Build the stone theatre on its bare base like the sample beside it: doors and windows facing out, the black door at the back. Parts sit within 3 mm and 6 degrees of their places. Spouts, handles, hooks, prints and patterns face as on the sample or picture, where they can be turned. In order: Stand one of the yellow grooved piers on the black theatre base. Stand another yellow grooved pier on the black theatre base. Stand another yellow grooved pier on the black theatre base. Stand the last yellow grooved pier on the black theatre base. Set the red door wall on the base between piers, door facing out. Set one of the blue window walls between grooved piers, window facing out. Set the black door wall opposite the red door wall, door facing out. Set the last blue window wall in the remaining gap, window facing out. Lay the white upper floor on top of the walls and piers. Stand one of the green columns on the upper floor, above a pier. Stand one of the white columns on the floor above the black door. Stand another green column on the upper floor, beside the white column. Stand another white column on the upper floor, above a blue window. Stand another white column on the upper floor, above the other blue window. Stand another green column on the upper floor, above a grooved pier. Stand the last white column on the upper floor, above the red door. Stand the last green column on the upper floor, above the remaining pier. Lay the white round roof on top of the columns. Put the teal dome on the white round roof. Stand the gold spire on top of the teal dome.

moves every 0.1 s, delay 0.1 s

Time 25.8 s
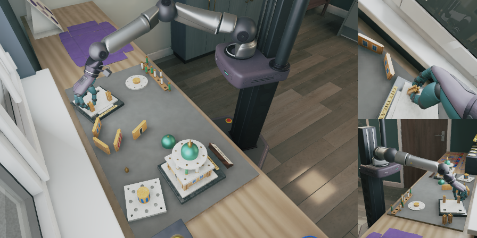C547 R404683444502600497425500434023t516526625i524563626m506564625r490543556l478542551e488613521

R501475501t499498500r500499504l501498506e502491501
R500473503500502501500i500501500r500498505
R496473511500506501500r500499504l500500503
R491475520500512500500t500501500r500498503l500500502
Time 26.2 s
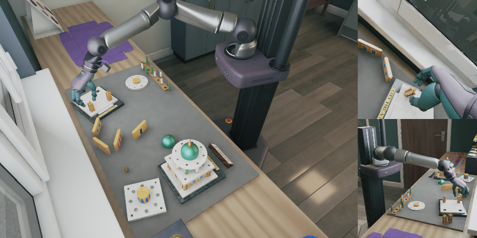C547 R403675444502600497424499435035t515522625i524572626m506571625r490541563l479539558e489608522

R486481530501517500500i500499500r500500502
R483490535501521500500
R481497537501522500500e503490500
R481500538501523500500e502493499
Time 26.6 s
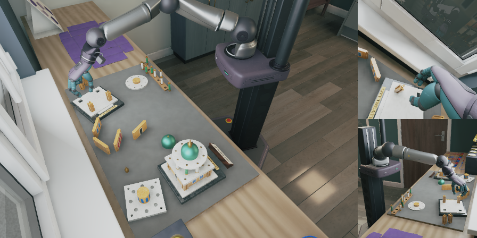C547 R398670454501600498413500451034t515522625i524571626m506571625r490540566l478539559e491602523

R481502539501523500500
R481502539501523500500
R481502538501523500500
R481501538501523500500
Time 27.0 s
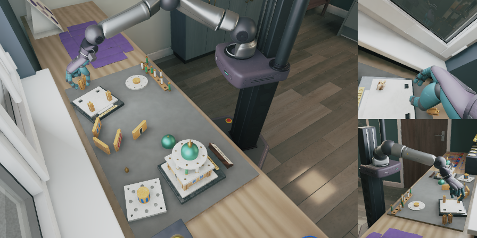C547 R391671468501600498402501480034t515522625i524571626m506571625r490540566l478539559e492600522

R481502538501523501500
R481503539501523501500e496507491
R482506538501523501500e494511490
R483509535501521500500
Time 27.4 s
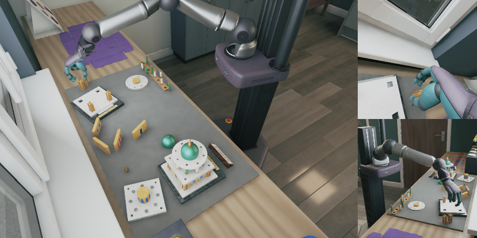C547 R384672481500600499400500506034t515522625i524571626m506571625r490540566l478539559e491602519

R487514528501517500500
R491517520501512500500
R496513511
R499507505501503501500
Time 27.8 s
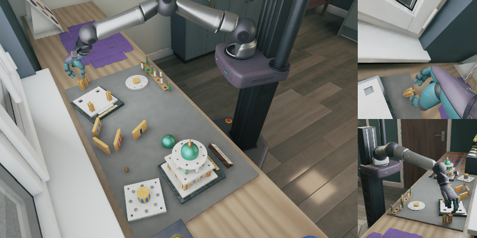C547 R380677489501600499402501522034t515522625i524571626m506571625r490540566l478539559e489606516

hold
R501499500
hold
hold
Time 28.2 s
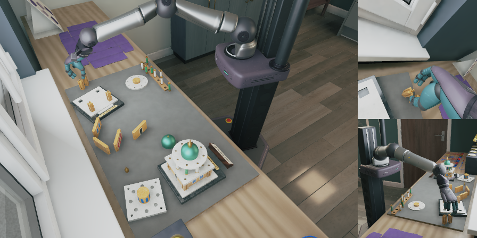C547 R380678489500600500403500523034t515522625i524571626m506571625r490540566l478539559e489606516

hold
R501511500t500506500i500494500m500495500
R501522500
R501528499t500506500i500494500m500495500
R501523499t500505500i500494500m500495500
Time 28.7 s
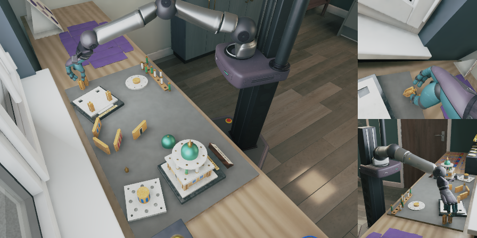C547 R380683489500600500403500523023t515528625i524565626m506566625r490540566l478539559e488609516

R501514500t500505500i500494500m500495500
Rt500505500i500494500m500495500
Rt500500499i500498500m500495500
Rt500500499m500497499
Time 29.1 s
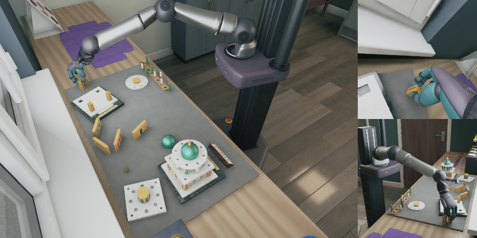C547 R379687489500600500403500523015t515531625i524560626m506561626r490540566l478539559e488610515

Rt501507499i499496499
Rt501512497i499494498m500498498r500500498l501500498
R502500500t501515496i499493497m500496498r500500497
Ri499492497r500500497l501500497
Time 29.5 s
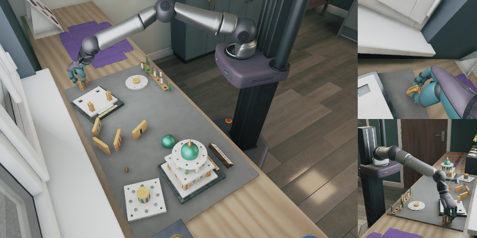C547 R380687489500600500403500523013t515532624i524560626m506561625r490540564l479539558e488611515

Rt501512497r500500497
Rt502512497r500500497l501500498
Rr500500497l500500498
hold
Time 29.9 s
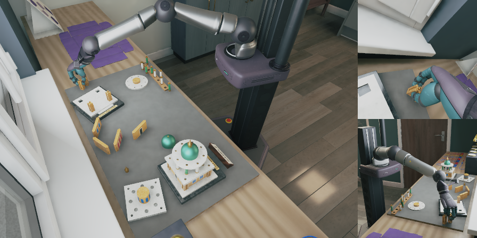C547 R380687489500600500403500523013t515532625i524560626m506561625r490540560l479539554e488610515

R501494500r500501497l500500498
R501485500
R504475499499502500500r500501498l500501498e503488502
R511468495499507500500e506478501
